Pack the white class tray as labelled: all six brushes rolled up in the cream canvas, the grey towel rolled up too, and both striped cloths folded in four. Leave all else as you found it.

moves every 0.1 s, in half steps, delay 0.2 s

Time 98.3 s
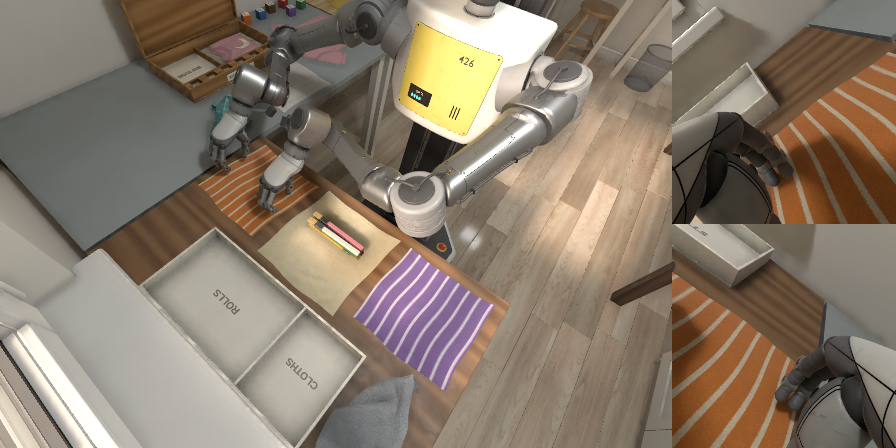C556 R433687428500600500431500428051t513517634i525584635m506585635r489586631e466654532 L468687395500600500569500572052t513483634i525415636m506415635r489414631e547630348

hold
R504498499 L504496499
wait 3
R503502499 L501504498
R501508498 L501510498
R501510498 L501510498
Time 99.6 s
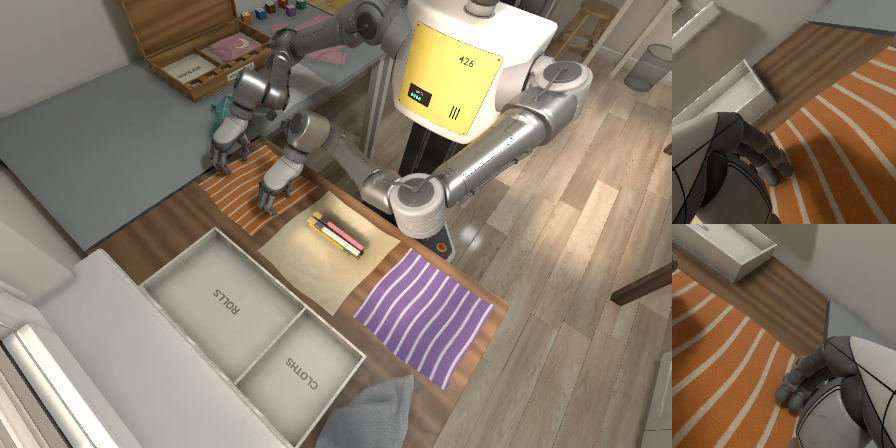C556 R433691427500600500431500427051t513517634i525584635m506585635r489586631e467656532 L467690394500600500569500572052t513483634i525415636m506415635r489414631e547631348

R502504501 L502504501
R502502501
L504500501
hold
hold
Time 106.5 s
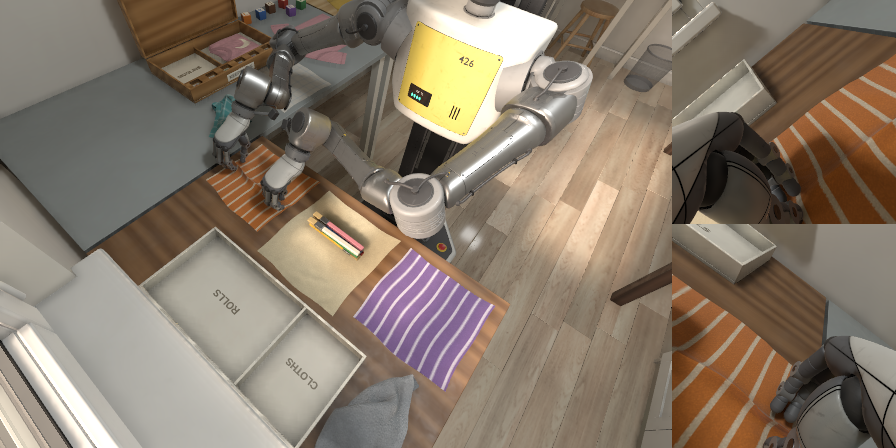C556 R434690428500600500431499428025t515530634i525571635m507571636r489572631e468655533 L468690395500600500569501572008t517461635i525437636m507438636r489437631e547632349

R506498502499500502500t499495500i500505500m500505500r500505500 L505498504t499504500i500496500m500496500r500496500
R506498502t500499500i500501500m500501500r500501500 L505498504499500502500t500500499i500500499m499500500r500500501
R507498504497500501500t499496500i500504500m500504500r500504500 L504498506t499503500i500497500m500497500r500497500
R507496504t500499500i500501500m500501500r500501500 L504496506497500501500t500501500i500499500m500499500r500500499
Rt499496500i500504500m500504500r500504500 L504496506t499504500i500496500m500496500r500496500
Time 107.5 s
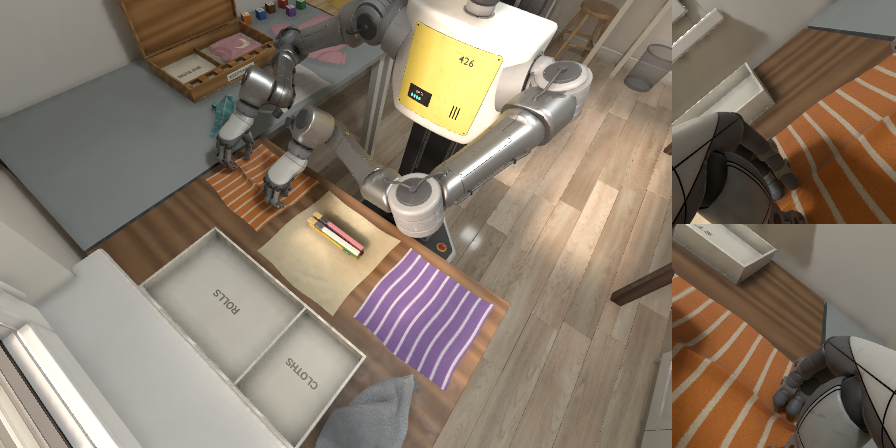C556 R436690430498600498431497428043t514521634i525581635m507581636r488581632e470656535 L469690398498600498569503572024t515469634i525429635m506429636r489429631e547633350

Lt498511500i500489500m500489500r500489500
Lt498511500i500489500m500489500r500489500
R502496501499500502500 Lr500492500
hold
hold
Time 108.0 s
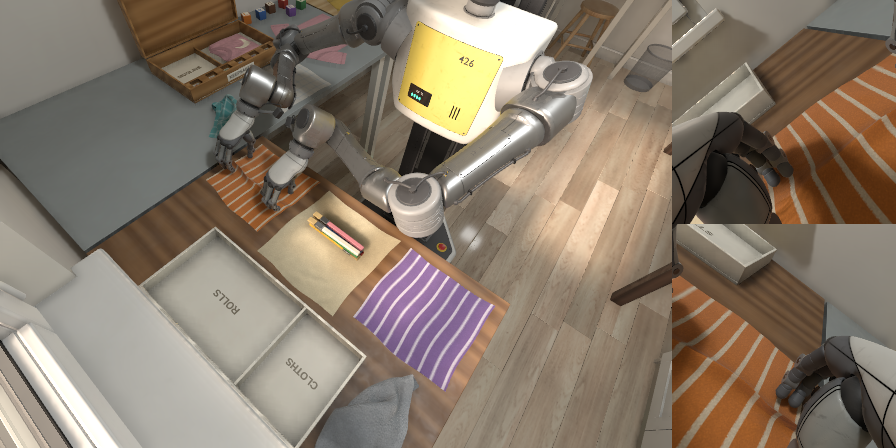C556 R436690430498600498431497428059t513514634i525588635m507589636r488589632e470656536 L470690398498600498569503572056t513485634i525413636m506413636r489412631e547633350

R499502497 L503500499
R496504494 L503502499
R496504494 L502504501
R497502497 L502504501
R501502498 L502504501
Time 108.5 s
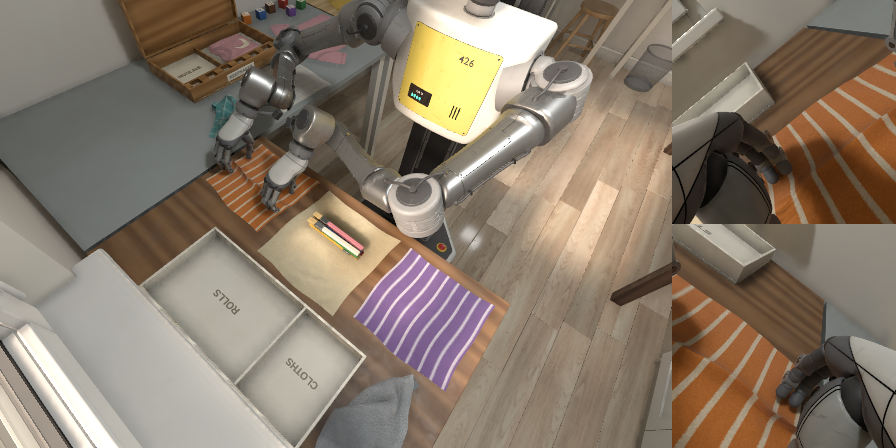C556 R435690429497600498431497428059t512514634i525588635m507589636r488589632e470657535 L469690398498600498569503572059t512486634i525412636m506412636r489411631e547633350

R503504499 L502504501
R502504501 L502504501e497496501
R502504501 L503504499
Rt500499500
Lt500501499
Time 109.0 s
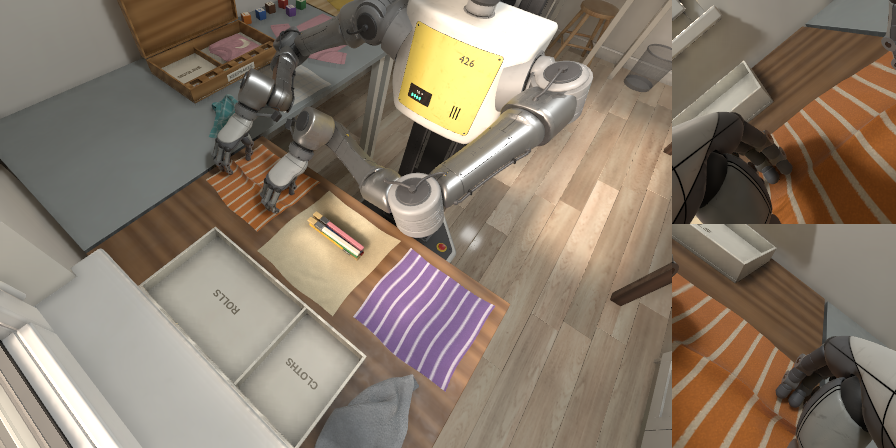C556 R435691429497600498431496428059t513514634i525588635m507589636r488589632e470657534 L469691398498600498569503572059t512486634i525412636m506412636r489411631e547633350

hold
hold
Rt500501500i500498500m500498500r500498500 Lt500498500i500502500m500502500r500502500
Rt500505500i500497500r500495500 L504502501t500495501i500503500r500505500
Rt501513499i499493500m500496499r500494500 L504502501497500501500t501487499i499507499m500504499r500506500
R502502501497500501500t502522497i499489499m500494499r500495500 Lt502478498i499511499m500506499r500505500
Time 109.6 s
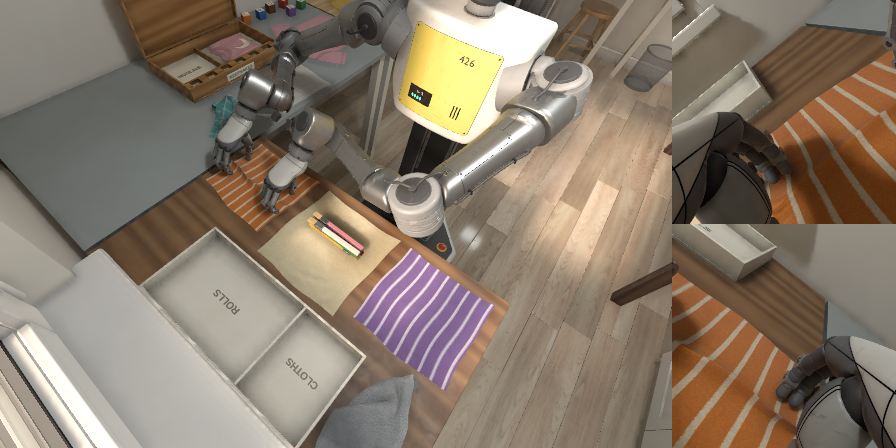C556 R435692429498600498431497428058t513514634i525587635m507588636r488588632e470657534 L469692398498600498569503572058t512487633i525413636m506413636r489412631e547633350

R502502501t502522496i499488498m500492498r500495500 Lt502477496i499511498m500507498r500505500
Rt499495501i501500500m500499500r500498500 Lt500486498i500508499m500507499r500506500
Rt498490502i501502501m500498501r500497500 L503500499499500502500t498509502i501498501m500500501r500502500
Rt499496502i500500501m500500501r500496500 Lt498512503i501497502m500502502r500502500
Rt500510498i499493499m500497499r500495500 Lt498506502i500498501m500499501r500504500
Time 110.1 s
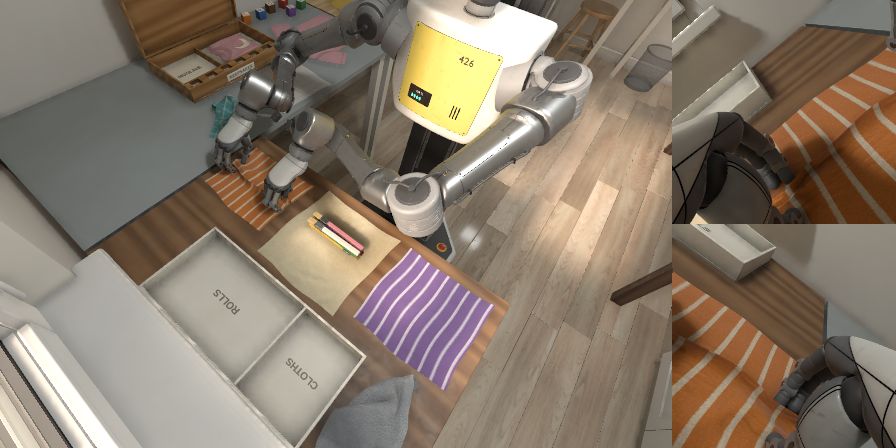C556 R435692429497600497431496428033t515530633i525578635m507581634r488581632e471657535 L469692398498600497569504572024t516464631i524426634m506422634r489421631e547633350

Rt501519495i499488497m500495498r500496500 Lt500494499i500505499m500502499r500505500
R502500501499500502500t501518495i500489498m500494499r500496500 L502502501499500502500t501484496i499511497m500505498r500504500
Rt500511497m500495500r500497500 Lt501482495i499511497
Rt499506499i500496500m500496500r500496500 Lt500487496m500505499r500502500
Rt499504499i499496499m500496499r500496500 Lt499493498i500504500m500504500r500503500
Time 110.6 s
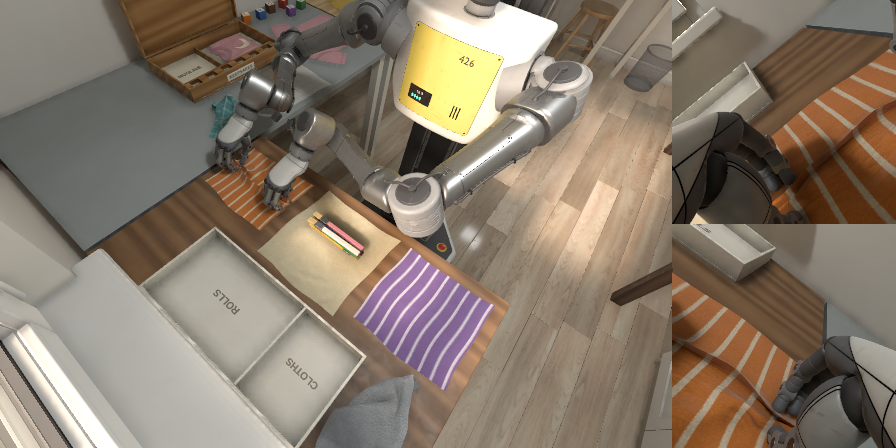C556 R435692429497600497431496428010t518545629i524566633m507575634r489574632e471658535 L469692398497600497569505572016t517460631i524431633m506424634r489426631e547633350

R504498501497500501500t499505499i499495499m500496500r500496500 L504498501497500501500t499496499i500504500r500504500
Rt499505499i500495499m500496500r500496500 Lt499497500i500504500m500503500
R502498501497500503500t499506499i500494499 L504498501497500501500t499496499i500505499m500503500r500503500
Rt499506498i500493498m500496499r500497500 L504498499497500503500t499495499m500503500r500503500
Rt500507497i499493498m500496499r500497500 Lt499494499i499506499m500503500r500503500
